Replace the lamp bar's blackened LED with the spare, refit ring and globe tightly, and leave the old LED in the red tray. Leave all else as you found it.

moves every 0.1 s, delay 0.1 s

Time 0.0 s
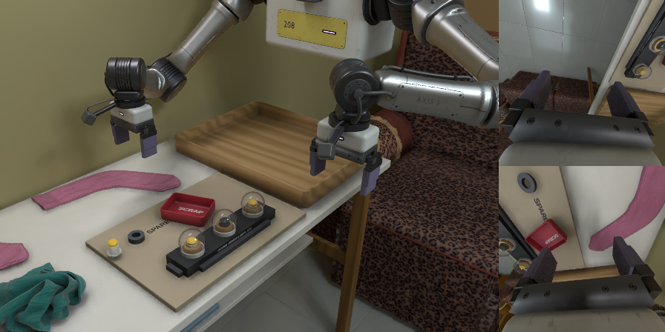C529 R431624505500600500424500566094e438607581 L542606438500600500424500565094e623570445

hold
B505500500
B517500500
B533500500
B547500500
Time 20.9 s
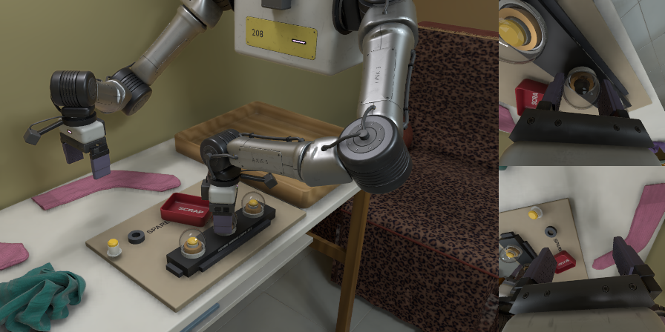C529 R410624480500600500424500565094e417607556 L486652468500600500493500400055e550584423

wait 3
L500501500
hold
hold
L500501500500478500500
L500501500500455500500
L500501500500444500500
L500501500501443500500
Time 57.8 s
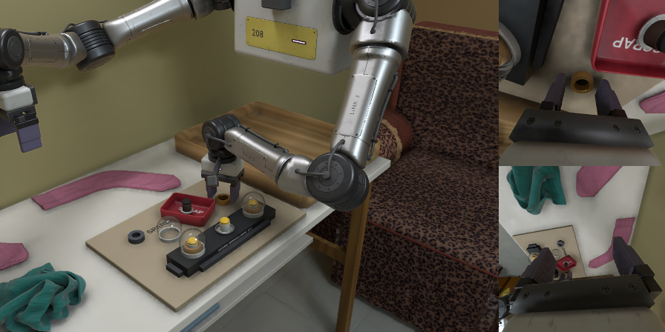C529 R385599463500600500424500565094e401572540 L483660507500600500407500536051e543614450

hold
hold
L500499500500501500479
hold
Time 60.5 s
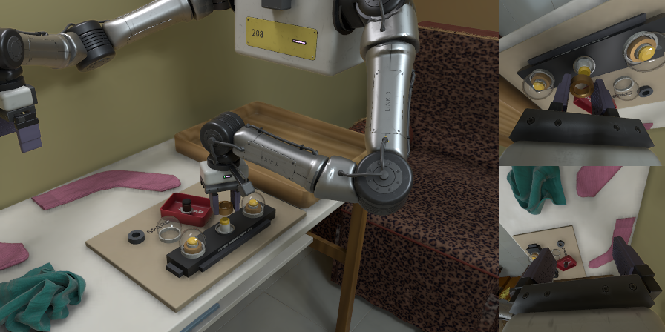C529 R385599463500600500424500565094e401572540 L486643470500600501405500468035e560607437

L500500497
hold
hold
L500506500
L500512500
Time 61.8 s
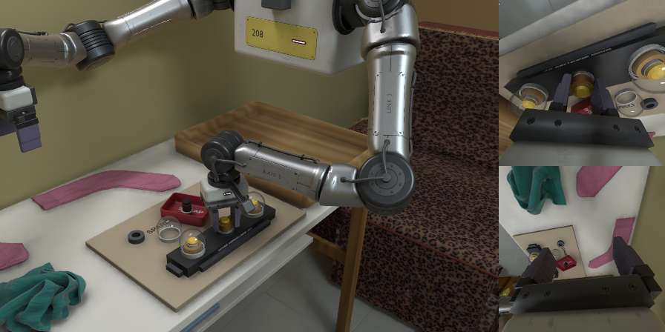C529 R385599462500600500424500565094e401572540 L486653468500600500405500468035e562608438

L503511501
L503510501
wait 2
L502505501
L500501501500499499513
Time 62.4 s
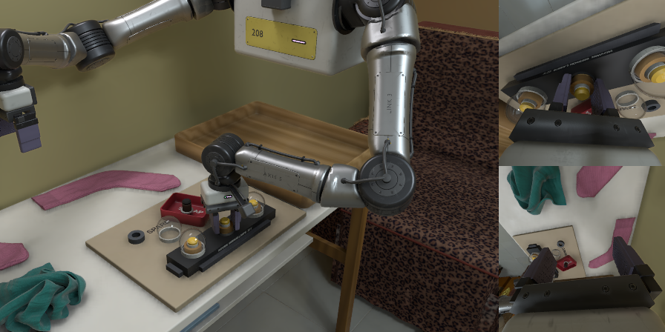C529 R385599462500600500424500565094e401572541 L486655468499600500405500468035e563609439

L500500500
hold
L500500500500500500500
hold
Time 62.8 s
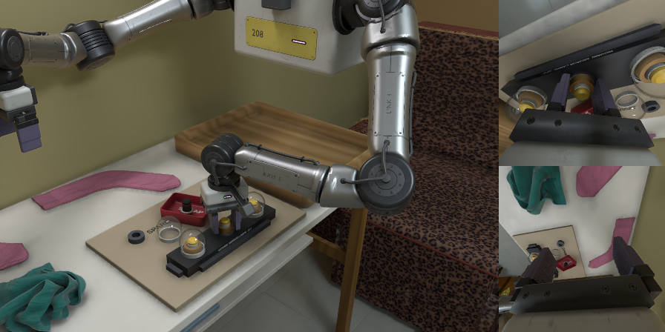C529 R385599463500600500424500565094e401572540 L486655468500600500405500467043e562609439

hold
L500499500
L500491500
L499481500
L495471500
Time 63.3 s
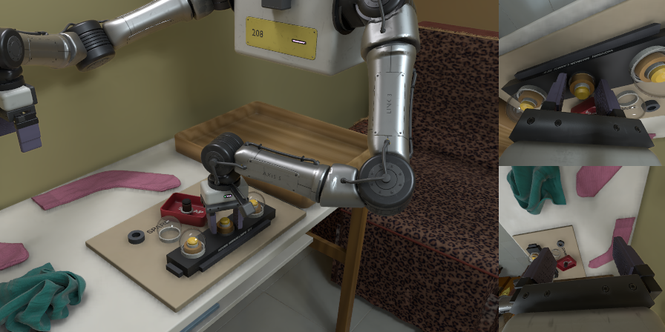C529 R385599463500600500424500565094e401572540 L486653469500600500405500467048e562608439

L488468501500501500522
L473477503500506500500e470490496
L458489504500512500500
L449496504500517500500
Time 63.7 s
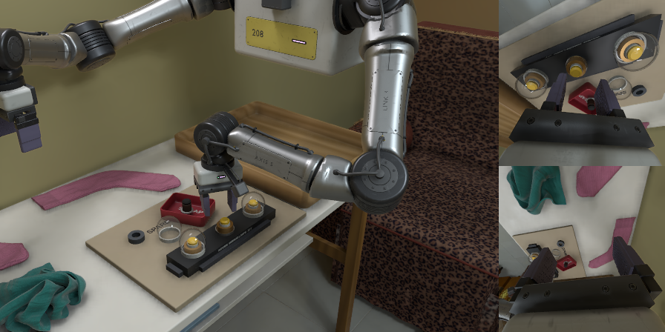C529 R385599463500600500424500565094e401572541 L481642469500600500404500470048e555605437

L447499505500519500500
L454504504500517500500
L463508503500514500500
L478511501500509500500
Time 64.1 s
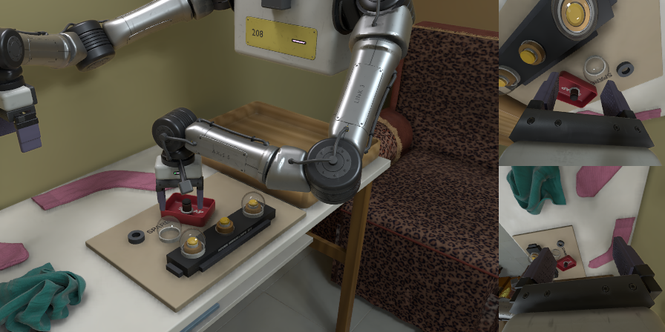C529 R385599463500600500424500565094e401572540 L460642470500600500400500495070e536601440

L490512501500504501500
L499509500
hold
L501501500500500500500
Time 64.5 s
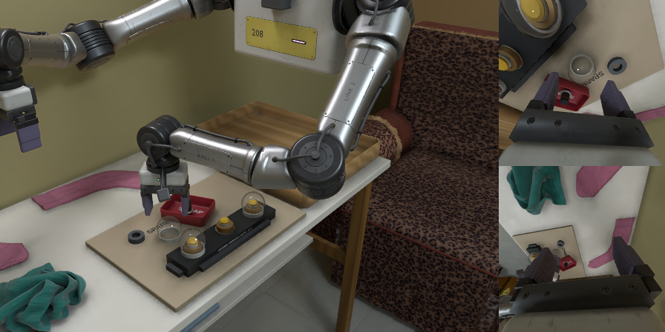C529 R385599463500600500424500565094e401572540 L454646471500600500400500503070e531601442

L500500500
L500502500
L500508499
L500516499
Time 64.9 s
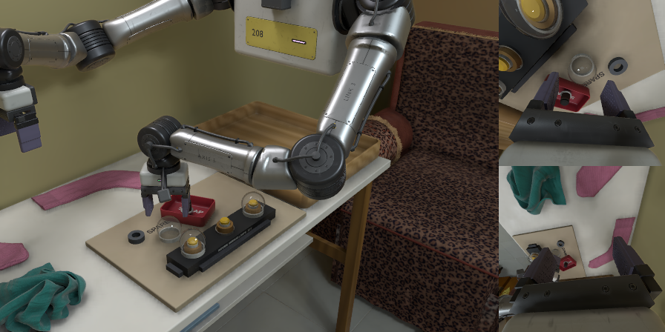C529 R385599463500600500424500565094e401572540 L454646471500600500400500503070e531601443

L500524500
L499526500e501506505
L500522500e500504504
L500515500
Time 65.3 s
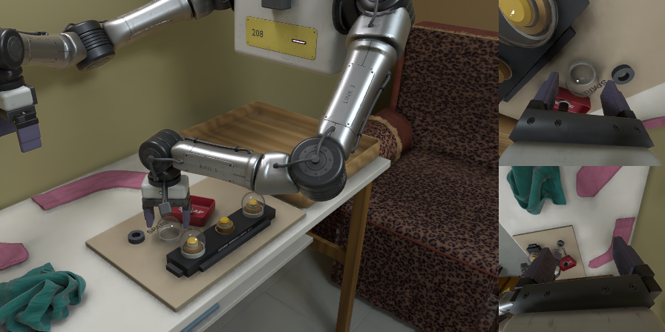C529 R385599463500600500424500565094e401572540 L454655470500600500400500503070e531604445

L500508500
hold
L500500500
L500500500500500500482
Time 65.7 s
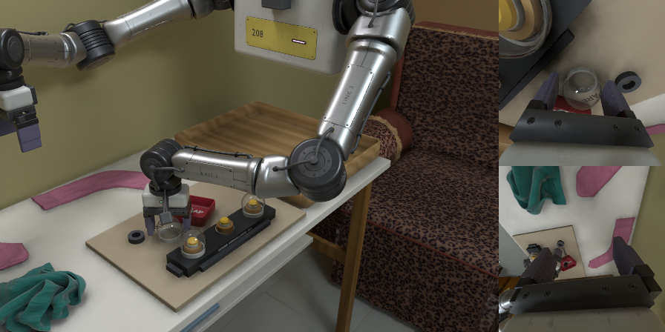C529 R385599463500600500424500565094e401572540 L454659470500600500400500503070e532605446

L500500500
hold
hold
hold
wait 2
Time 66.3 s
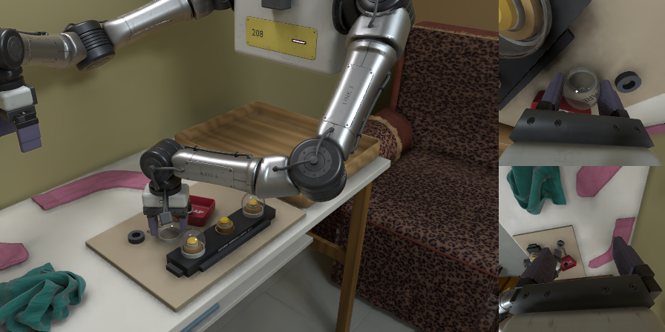C529 R385599463500600500424500565094e401572540 L454659470500600500400500503054e532605446

hold
L500491500
L500480500
L501466499
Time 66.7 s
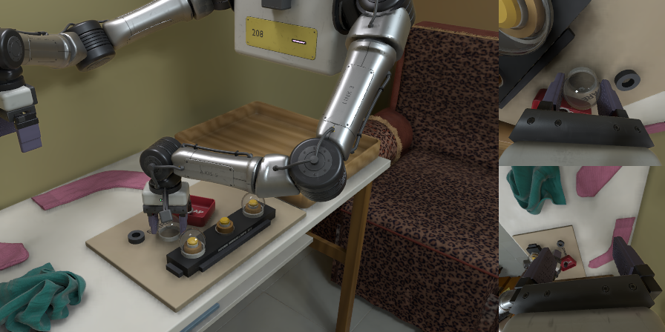C529 R385599463500600500424500565094e401572540 L454657471500600500400500503053e532605445

L504460499500499500500
L517466499500494500500
L531480498500487500500e525500486
L545493497500477500500
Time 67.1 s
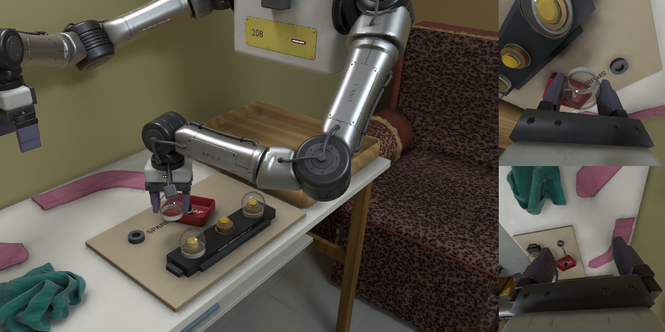C529 R385599463500600500424500565094e401572540 L458643470500600500400500497053e533601441

L550498496500469500500
L550501496501467499500
L544501497501471499500
L532501498500481499500
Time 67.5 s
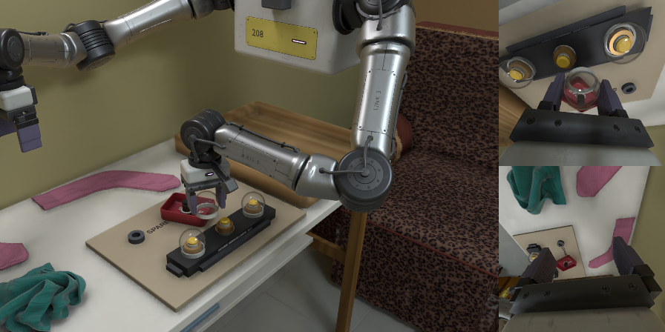C529 R385599463500600500424500565094e401572540 L478642469500600500410500457053e551606438

L520501499500491500500
L509501499
hold
hold
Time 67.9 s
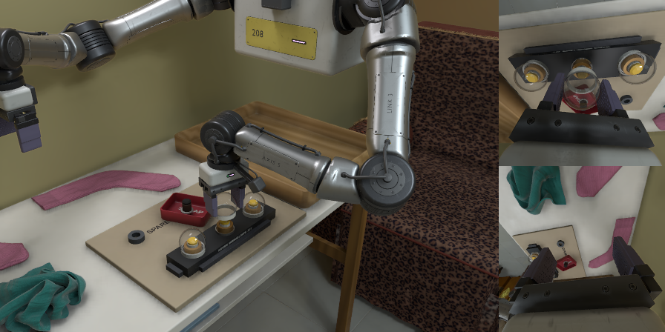C529 R385599463500600500424500565094e401572541 L486642469499600500416500446053e561608439

hold
hold
L500506500
L500513500
L500518501e502502502
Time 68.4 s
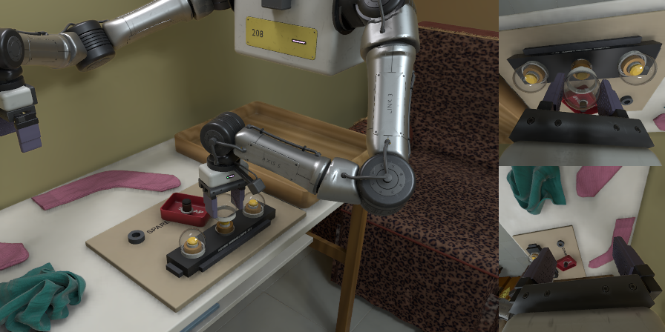C529 R385599463500600500424500565094e401572540 L486643468499600500416500446053e561608439

L500519501
L500516500
L500511500
L500507500
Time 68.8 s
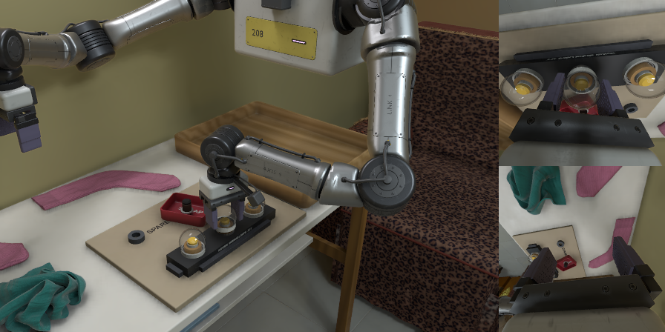C529 R385599463500600500424500565094e401572540 L486650468500600500416500446053e562610440

L500506500
hold
hold
L500502500499522500500
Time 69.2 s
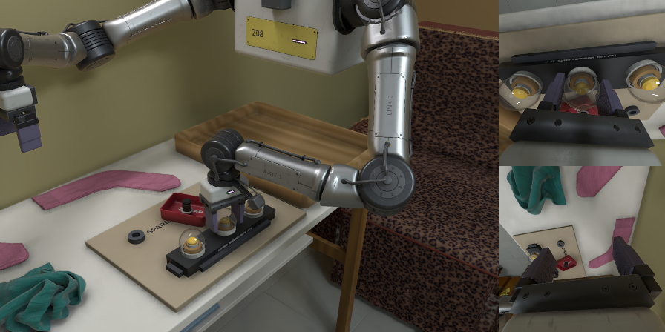C529 R385599463500600500424500565094e401572540 L486652468500600501416500446054e563610440

L500502500499545500500
L500502500500556500500e491479481
L500502500500557500500
L500502500500557500500
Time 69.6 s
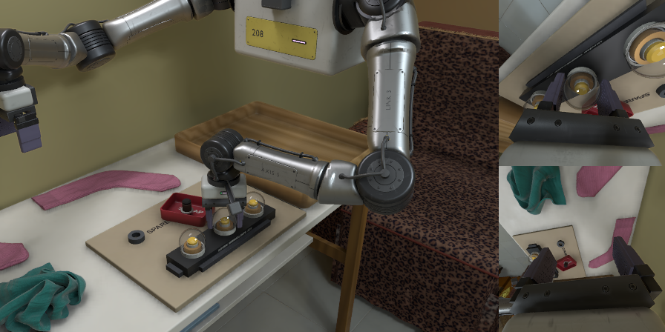C529 R385599462500600500424500565094e401572540 L486652468500600500400500503054e561605436

L499502500500557500500
L499501500500557500500e489479485
L499501500500557500500
L499501500500557500500
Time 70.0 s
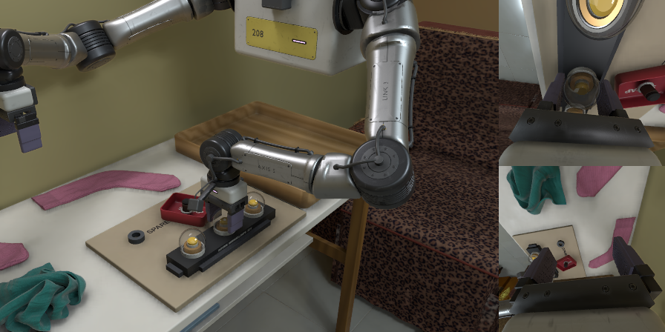C529 R385599463500600500424500565094e401572540 L486652468500600500433500574053e557597429

L499501500500557500500
L499501500500557500500e489480490
L499501500500558500500
L499501500500558500500
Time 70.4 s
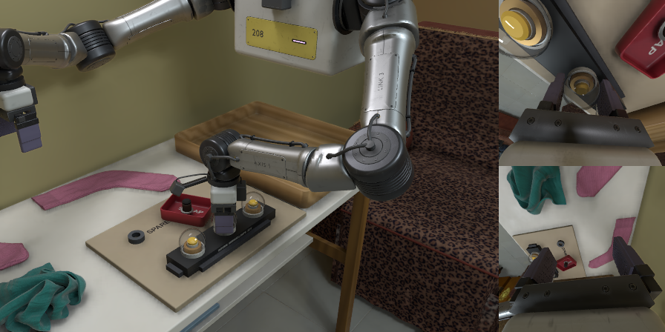C529 R385599463500600500424500565094e401572540 L486652468500600500507500600053e553589425

L499501501500557500500e487480492
L499501501500556500500
L499501501500557500500
L499501501500557500500
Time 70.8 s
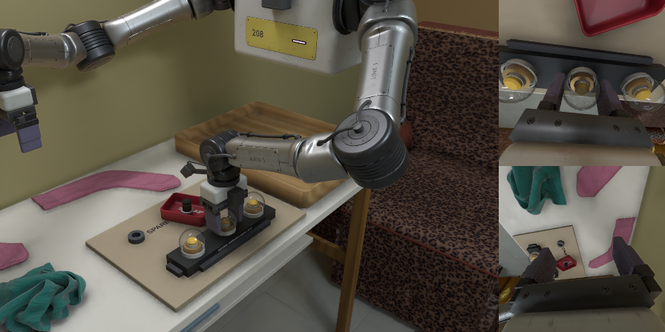C529 R385599462500600500424500565094e401572540 L486652468500600500577500564053e548581422

L499501501500557500500e486480496
L499501501500557500500
L499501501500557500500
L499501501500557500500
